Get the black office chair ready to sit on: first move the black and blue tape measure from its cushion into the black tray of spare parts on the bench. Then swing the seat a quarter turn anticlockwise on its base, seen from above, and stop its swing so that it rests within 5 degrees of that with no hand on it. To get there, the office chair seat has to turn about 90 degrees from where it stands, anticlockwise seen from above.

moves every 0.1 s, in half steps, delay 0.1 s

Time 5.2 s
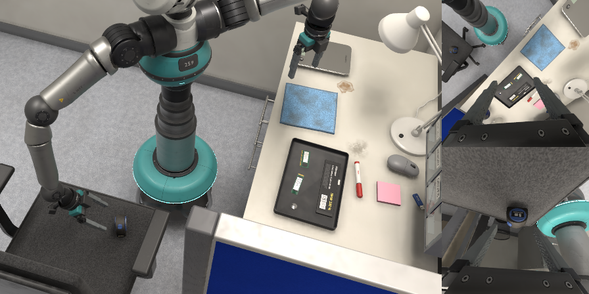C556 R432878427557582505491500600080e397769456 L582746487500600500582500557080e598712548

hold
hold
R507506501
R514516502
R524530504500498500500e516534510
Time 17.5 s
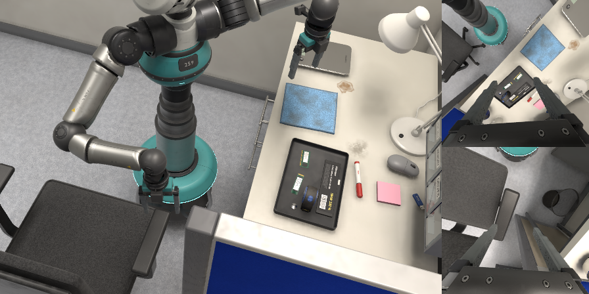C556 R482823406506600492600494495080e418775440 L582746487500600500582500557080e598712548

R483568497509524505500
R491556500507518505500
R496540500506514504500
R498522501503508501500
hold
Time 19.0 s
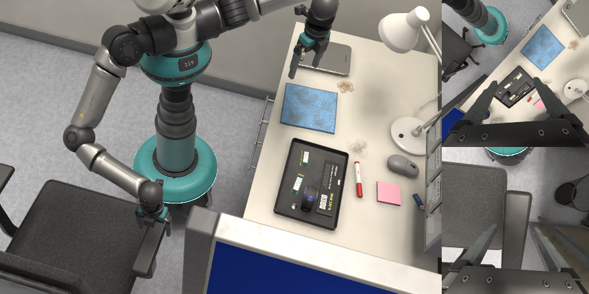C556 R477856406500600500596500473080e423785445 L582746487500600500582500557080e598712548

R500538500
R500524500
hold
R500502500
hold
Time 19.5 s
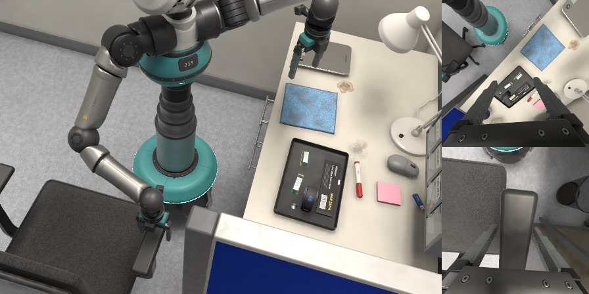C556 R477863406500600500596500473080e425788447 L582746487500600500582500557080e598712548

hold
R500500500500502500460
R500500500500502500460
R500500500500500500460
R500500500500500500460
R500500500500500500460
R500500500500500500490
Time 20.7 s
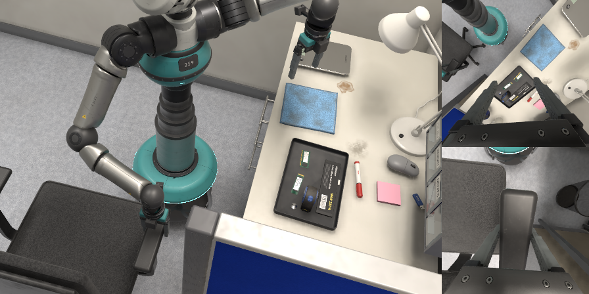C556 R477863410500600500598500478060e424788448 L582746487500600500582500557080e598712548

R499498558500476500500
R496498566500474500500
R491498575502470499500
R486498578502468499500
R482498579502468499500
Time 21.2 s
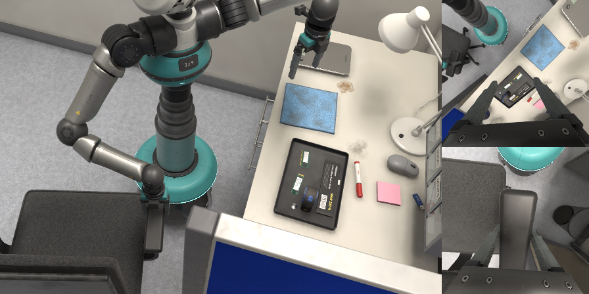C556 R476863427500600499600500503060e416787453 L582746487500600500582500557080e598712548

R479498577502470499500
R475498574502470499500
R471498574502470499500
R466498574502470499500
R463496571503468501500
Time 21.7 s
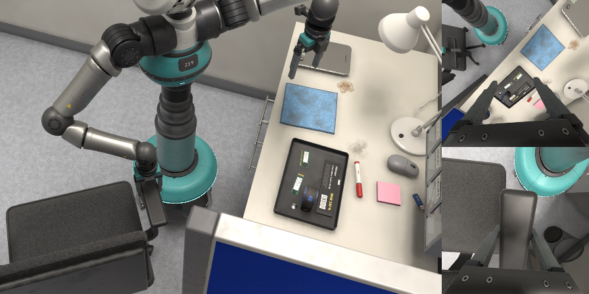C556 R468863447500600499594500533060e406782458 L582746487500600500582500557080e598712548

R460496570503470501500
R457496567502468499500
R453496564502466499500
R450498557499464498500
R445498553499462498500
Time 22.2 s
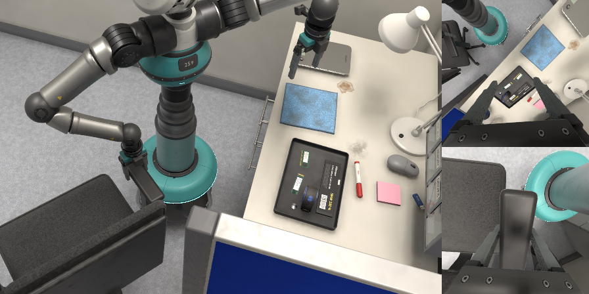C556 R454863464500600499580500560060e396772461 L582746487500600500582500557080e598712548

R440500546499458498500
R438500541499458498500
R435500535499458498500
R432502530499458498500
R432502524499460498500
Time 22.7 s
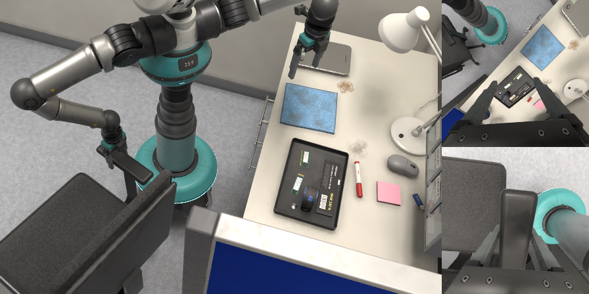C556 R436863476501600499557500582060e389758461 L582746487500600500582500557080e598712548

R433502517499460498500
R438504510499464498500
R444504504499468498500
R453504500499470498500
R460504495499474498500
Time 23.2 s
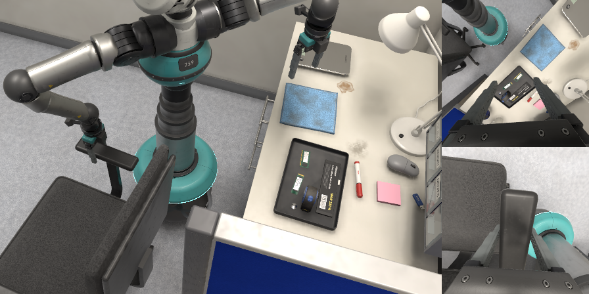C556 R419863481501600499534500594060e388747459 L582746487500600500582500557080e598712548

R468504493499478498500
R476506492499480498500
R486506489
R495506489499488498500
hold
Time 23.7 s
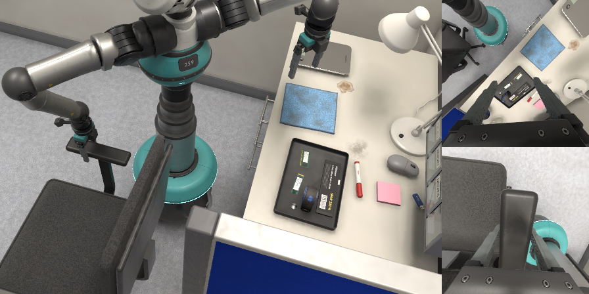C556 R412863482501600499525500597060e388744458 L582746487500600500582500557080e598712548

hold
R500500500500500500500
hold
hold
hold
R500500500
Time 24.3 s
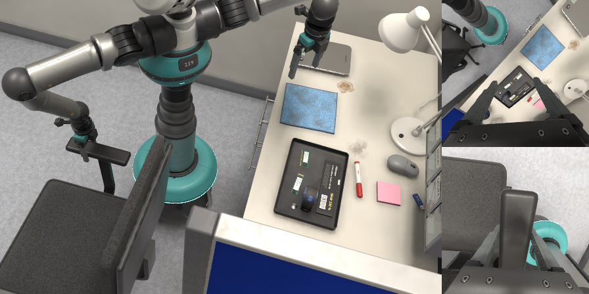C556 R412863482500600499525501597060e388744458 L582746487500600500582500557080e598712548

hold
hold
hold
R500500500500500500520
hold
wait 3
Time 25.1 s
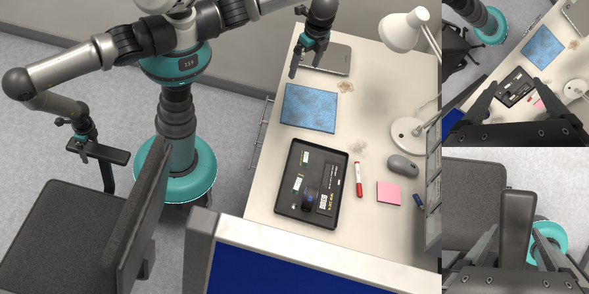C556 R412863482500600499525501597080e388745458 L582746487500600500582500557080e598712548

R500494496500496500500
R500486491499492498500
R498470492499494498500
R498452496
R495440498
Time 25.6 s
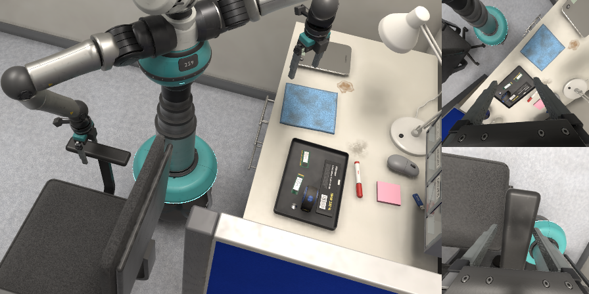C556 R412860481501600499521501598080e389741457 L582746487500600500582500557080e598712548

R488434499
R483440497
R482450495
R484462494
R487474495
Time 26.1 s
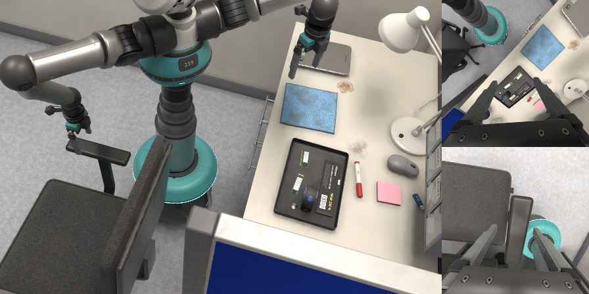C556 R409843480501600499521501598080e394724451 L582746487500600500582500557080e598712548

R493484499
hold
hold
hold
hold
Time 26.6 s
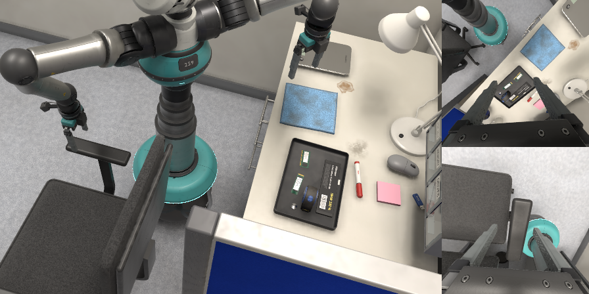C556 R407839480502600499521501598080e396719451 L582746487500600500582500557080e598712548

hold
hold
hold
hold
hold
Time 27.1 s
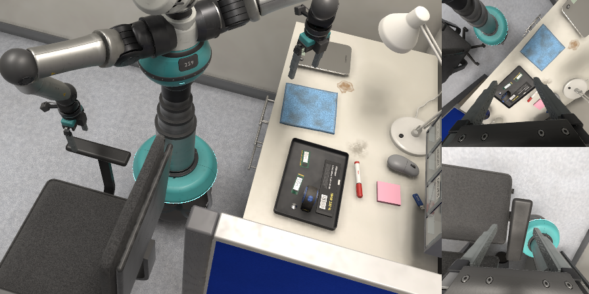C556 R407839480502600499521501598080e396720451 L582746487500600500582500557080e598712548

done
